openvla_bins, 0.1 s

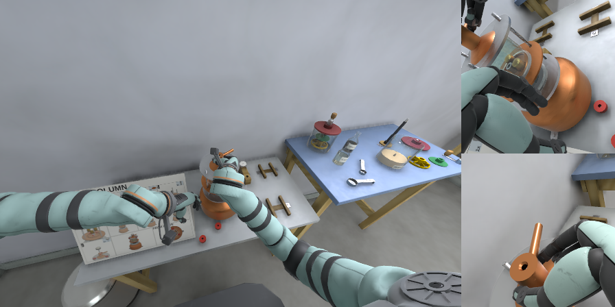R -43 19 569, -63 -16 76, 78 -16 60, 18, tips 14 20 104, 11 64 106, 5 38 53. L -128 189 487, -2 74 67, -56 55 -62, 39, tips 13 -14 104, 20 -65 105, 5 -65 105. Base. Head -14 37. Camera 694, 2 -74 -67

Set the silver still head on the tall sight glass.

128 128 128 128 128 128 86 128 128 128 128 128 128 128 129 130 128 128 128 128 128 128 123 128 128 128 128 128 128 128 128 128 128 128 128 128 128
